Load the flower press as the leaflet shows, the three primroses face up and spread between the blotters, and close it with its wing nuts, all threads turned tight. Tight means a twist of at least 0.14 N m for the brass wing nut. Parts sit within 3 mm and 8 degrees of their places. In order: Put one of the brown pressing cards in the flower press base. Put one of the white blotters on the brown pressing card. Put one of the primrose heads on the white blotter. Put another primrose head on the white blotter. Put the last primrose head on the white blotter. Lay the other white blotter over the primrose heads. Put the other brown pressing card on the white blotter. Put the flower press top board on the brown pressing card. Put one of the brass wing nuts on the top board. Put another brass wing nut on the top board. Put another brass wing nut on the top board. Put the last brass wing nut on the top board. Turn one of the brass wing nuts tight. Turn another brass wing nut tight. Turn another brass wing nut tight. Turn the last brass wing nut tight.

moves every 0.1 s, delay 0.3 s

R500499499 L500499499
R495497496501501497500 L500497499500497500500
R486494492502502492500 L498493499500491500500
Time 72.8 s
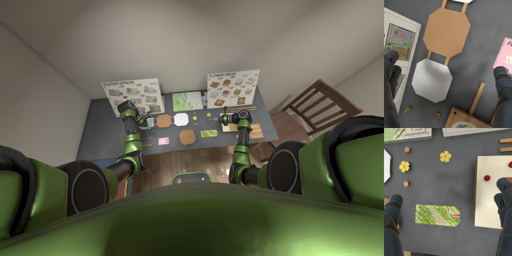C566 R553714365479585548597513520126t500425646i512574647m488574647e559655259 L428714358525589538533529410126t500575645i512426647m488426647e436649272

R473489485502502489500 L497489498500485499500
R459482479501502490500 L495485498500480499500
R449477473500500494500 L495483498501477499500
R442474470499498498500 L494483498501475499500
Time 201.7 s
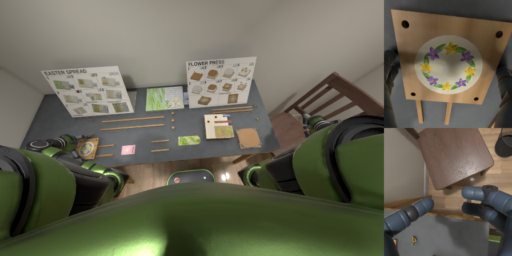C566 R660660321539588527521520404034t500474630i512525630m488524630e571654257 L341692300507600500491500600126t500575645i512426646m488424645e418650252

Lt500488504i500508503m500506503
Lt500481505i500512504m500510504
Lt500483504i500514503m500512503
Li500514504
hold
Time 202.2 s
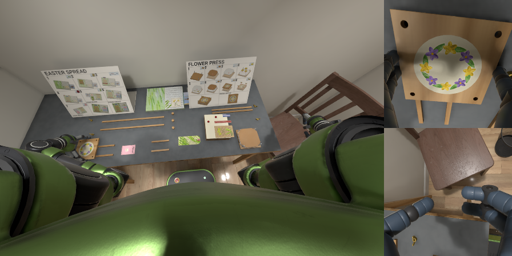C566 R660660321539588527521520404034t500474630i512525630m488524630e571654257 L341692301506600500491500600126t500571645i512428646m488428646e418650252

hold
L500490500
L500480500
L500468500
L503463500501501500500
L513463505502503502500
L527468512505506504500
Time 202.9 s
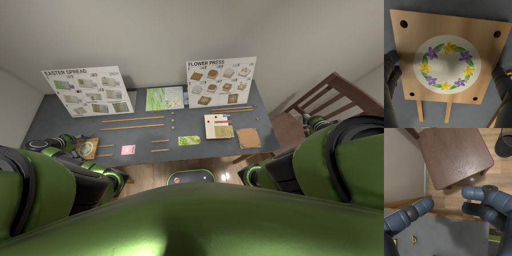C566 R660660321539588527521520404034t500474630i512525630m488524630e571654257 L341690301507600500491500600126t500571645i512428646m488428646e418650253

L543473520507509507500
L556476526509512509500
L564478530511513510500
L568479531512514511500
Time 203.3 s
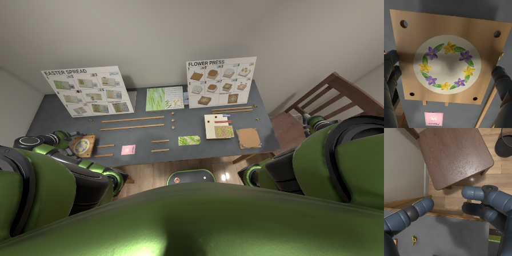C566 R660660321539588527521520404034t500474630i512525630m488524630e571654257 L344679302505600502493498600126t500571645i512428646m488428646e419650253

L569479532512515511500
L569480532512515511500
L568480532512515511500
L569480531512515510500
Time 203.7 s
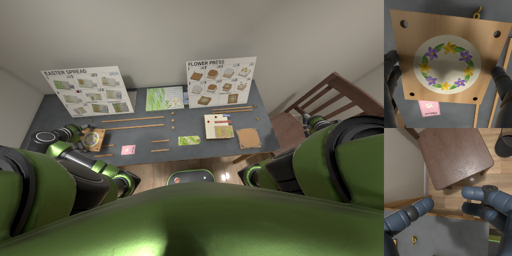C566 R659661321539588527521520404034t500474630i512525630m488524630e571654257 L361672311495599512507488599126t500571645i512428646m488428646e432653249

L569481530512515509500
L570483528511515508500
L572486525509516506500
L573489521508517504500
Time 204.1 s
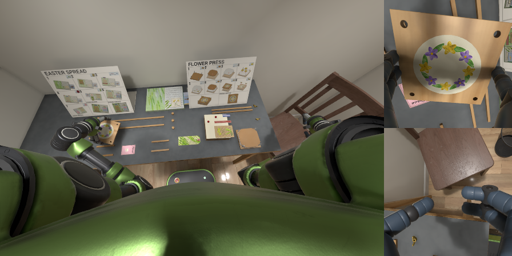C566 R659661321539588527521520404034t500474630i512525630m488524630e571654257 L382666322486596525525479594125t500571645i512428646m488428646e446655242

L574492517506518502500
L575495515504518500500
L575497512502519499500
L576498511501519498500
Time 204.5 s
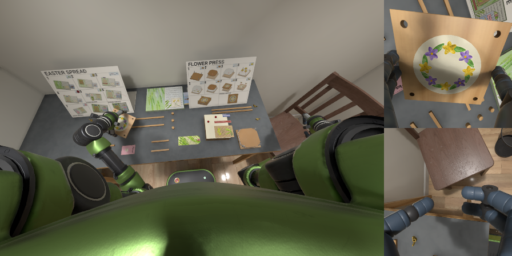C566 R659661322539588527521520404034t500474630i512525630m488524630e571654257 L404661331483591537542472586126t500571645i512428646m488428646e453654234

L576499510501519497500
L576499510501519497500
L576500509501519497500
L576500510501518497500
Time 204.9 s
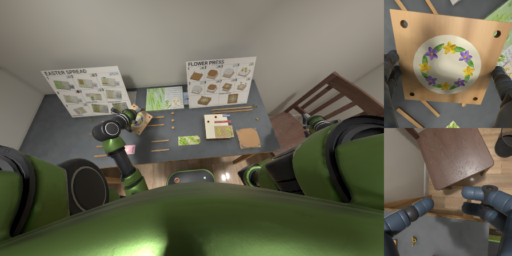C566 R659661322539588527521520404034t500474630i512525630m488524630e571654257 L427660335491590543558470576126t500571645i512428646m488428646e453654227

L576500510501517496500
L576500510501516496500
L577499510501516496500
L577500510501515497500
